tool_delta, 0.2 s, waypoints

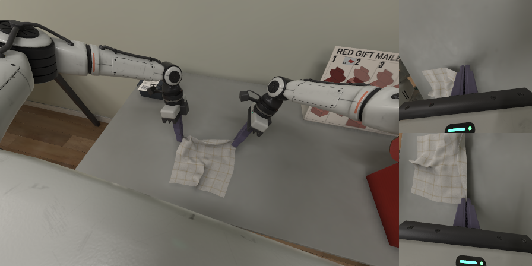R 143 544 333, -36 92 -14, 24 24 94, 2. L -78 544 357, 5 96 -26, 25 24 94, 2. Base. Head 18 55. Camera 575, 0 82 57, 100 0 0

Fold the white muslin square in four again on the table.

R500503501500500500498 L501510500500500500498 B500500500
